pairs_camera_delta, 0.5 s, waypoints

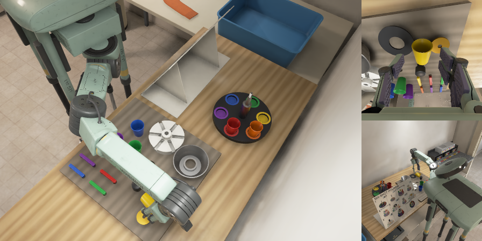R -70 253 836, -29 29 91, -69 60 -41, 66. Base. Camera 1826, 4 -53 -85

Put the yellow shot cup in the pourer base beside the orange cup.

position x=-11 y=+12 z=+35 rotation rx=-0.5 ry=+0.0 rz=-0.5 | base forward=+0 left=+0 turn_left=+0.0
